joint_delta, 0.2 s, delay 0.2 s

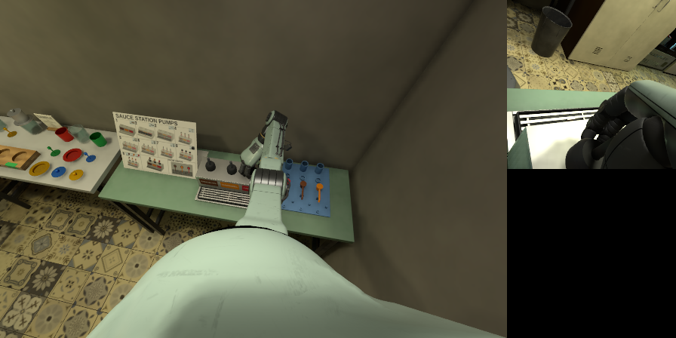R joints 17 44 41 28 -111 -129, 629 -87 135, 0 0 -100, -45 89 0, 40, tips 20 27 148, 31 86 150, 8 86 149, -13 49 76. Torso joints 737. Base. Head -8 56. Camera 101 -10 945, 55 -8 -83, -14 -99 0

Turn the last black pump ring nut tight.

R535399686580557765484t501519495i499488497m499490498r500501495 B500500500
